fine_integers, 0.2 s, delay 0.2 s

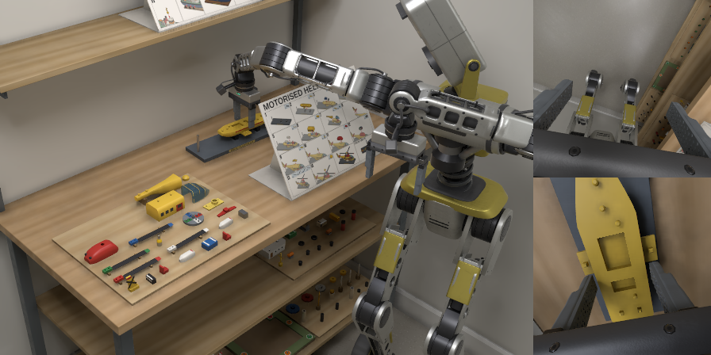R -17 -727 65, -1 -1 -100, -24 -97 1, 62. L 403 2 322, 0 0 -100, 0 -100 0, 110. Base. Camera 1702 537 1200, -70 -47 -54, -57 82 2
-1739,-72652,6539,31100,-3844,-170,6241,40262,207,32235,-31415,-12,-3,11000,0,0,0

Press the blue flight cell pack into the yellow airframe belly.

1433,-71982,9619,31058,-3713,-60,6241,40262,213,32232,-31416,-11,-3,11000,-3,-4,-3
